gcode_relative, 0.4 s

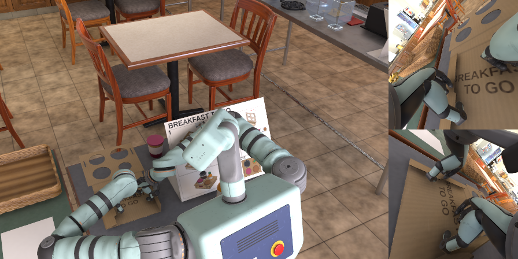R 505 111 780, 0 0 -100, 79 61 0, 28, tips 13 11 90, 13 67 91, 5 37 62. L 504 225 787, -7 -2 -100, -87 -50 7, 23, tips 13 -11 91, 15 -57 88, 5 -35 61. Base. Camera -445 483 1853, 68 -43 -60, -53 -85 1

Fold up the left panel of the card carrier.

T1 G91 G1 X0.4 Y-0.5 Z0.1 A0.0 B0.0 C0.0 S31.1
T1 M100 (thumb) -0.1 -0.4 -0.9
T2 G91 G1 X-0.3 Y0.1 Z0.2 A0.0 B0.0 C0.0 S22.7
T2 M100 (index) -1.6 -6.1 2.6
T2 M100 (middle) 0.1 -1.0 1.1
